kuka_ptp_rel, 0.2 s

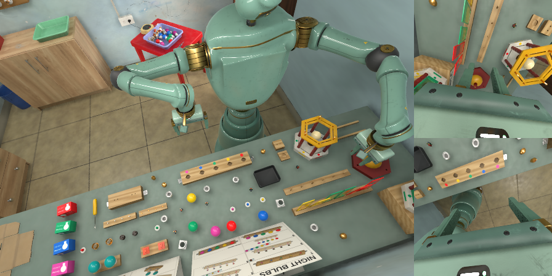R joints 132 76 -110 132 -114 117 -164, 337 -320 309, -1 0 -100, 0 -100 0, 110. L joints 105 36 -101 67 132 -105 -17, 594 280 243, -1 0 -100, -99 -17 1, 38. Torso joints 336. Base. Camera 836 -270 1042, -51 0 -86, 19 97 -11

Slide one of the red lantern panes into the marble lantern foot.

R: PTP_REL {A1 0.07, A2 0.05, A3 0.05, A4 0.17, A5 0.01, A6 0.07, A7 0.10}
L: PTP_REL {A1 -0.42, A2 -1.85, A3 0.61, A4 -4.55, A5 0.17, A6 -0.66, A7 -1.95}
